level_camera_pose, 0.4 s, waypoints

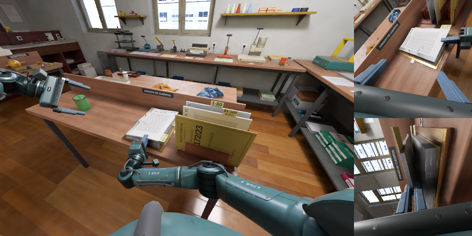R -159 464 427, 10 6 99, 9 99 -6, 7. L -402 263 460, 69 58 44, 5 56 -83, 110. Base. Head -10 38. Camera 506, 0 62 79, 100 0 0
R460616357510506599509599494007 L399566365569558544505556417110 B500500500 E500500

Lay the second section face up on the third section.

R460617356511508599504600492000 L400566365
